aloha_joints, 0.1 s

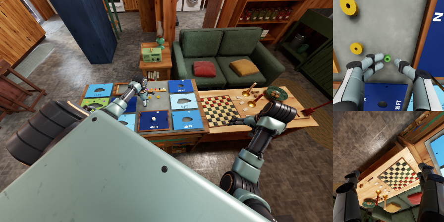R joints 22 -8 98 -8 -111 -91, 544 -195 176, 16 0 -99, 0 100 0, 126, tips 0 -75 146, 12 74 147, -12 74 147. L joints 10 31 79 31 -90 30, 464 452 37, 0 0 -100, -81 -59 0, 22, tips 0 20 146, 12 -19 146, -12 -19 146. Torso joints 780. Base. Head 32 58. Camera 112 38 757, 45 28 -85, 53 -85 0
[0.182, 0.544, 1.372, 0.535, -1.579, 0.527, 0.17, 0.000, 0.020, 0.146, 0.012, -0.019, 0.146, -0.012, -0.019, 0.146, 0.384, -0.135, 1.714, -0.139, -1.939, -1.590, 1.00, 0.000, -0.075, 0.146, 0.012, 0.074, 0.147, -0.012, 0.074, 0.147, 0.780, 0.000, 0.000, 0.000, 0.560, 1.014]

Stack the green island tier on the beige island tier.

[0.187, 0.530, 1.342, 0.520, -1.556, 0.515, 0.17, 0.000, 0.020, 0.145, 0.012, -0.019, 0.146, -0.012, -0.018, 0.147, 0.384, -0.135, 1.714, -0.139, -1.939, -1.590, 1.00, 0.000, -0.075, 0.146, 0.012, 0.074, 0.147, -0.012, 0.074, 0.147, 0.780, 0.000, 0.000, 0.000, 0.560, 1.014]
